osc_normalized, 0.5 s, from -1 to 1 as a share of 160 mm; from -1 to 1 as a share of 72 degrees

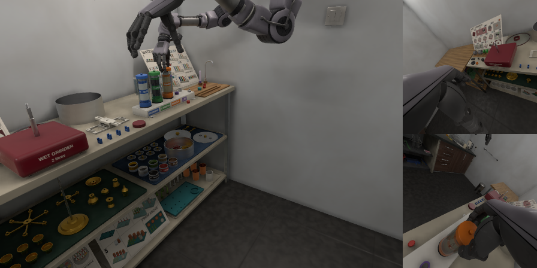R 399 -380 1019, -1 0 -100, 53 85 -1, 52, tips 15 13 124, 23 80 125, 5 80 125, -11 40 60, -27 38 54. L 553 285 1184, 0 0 -100, -100 0 0, 96, tips 15 12 123, 26 -105 124, 5 -106 125, -16 -106 122, -40 -102 103. Base. Camera 672 936 1252, -30 -85 -42, -94 35 -3

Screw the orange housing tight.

[-0.001, -0.002, -0.003, -0.005, -0.001, -0.769, 0.23, 0.000, 0.000, 0.000, 0.000, 0.000, 0.000, 0.000, 0.000, 0.000, 0.000, 0.006, -0.009, -0.001, 0.007, -0.012, 0.000, 0.000, 0.000, 0.000, 0.000, 0.000, -1.00, 0.000, 0.000, 0.000, 0.000, 0.000, 0.000, 0.000, 0.000, 0.000, 0.000, 0.000, 0.000, 0.000, 0.000, 0.000, 0.000, 0.000, 0.000]
